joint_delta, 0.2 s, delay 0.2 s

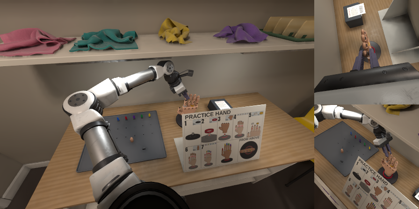R joints -35 100 85 98 61 61 32, 738 -264 226, -2 -60 -80, -100 2 0, 17. Torso joints 632. Base. Camera 253 -13 630, 73 -12 -67, -16 -99 0

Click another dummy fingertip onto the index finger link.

R501496506503505494500483 B500500500
